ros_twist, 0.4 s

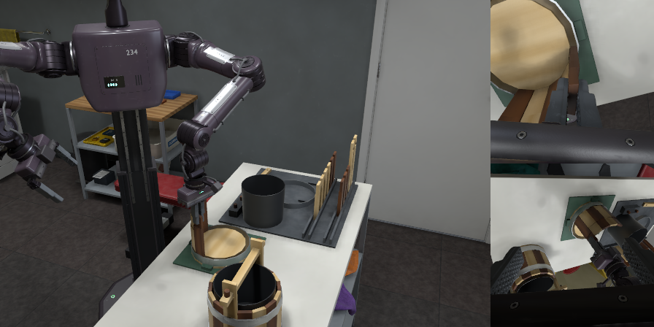R 537 -187 1215, -18 54 -82, -86 32 40, 110. L 489 162 996, 0 0 -100, 50 -87 0, 8. Base. Camera 1660 -6 1778, -86 24 -45, 27 96 -1

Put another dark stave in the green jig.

right_twist: {linear: {x: 0.000, y: 0.000, z: 0.000}, angular: {x: 0.00, y: 0.00, z: 0.00}}
right_gripper: {position: 0.110}
left_twist: {linear: {x: 0.001, y: -0.001, z: -0.055}, angular: {x: 0.00, y: 0.00, z: 0.00}}
left_gripper: {position: 0.000}
cmd_vel: {linear: {x: 0.000, y: 0.000}, angular: {z: 0.000}}
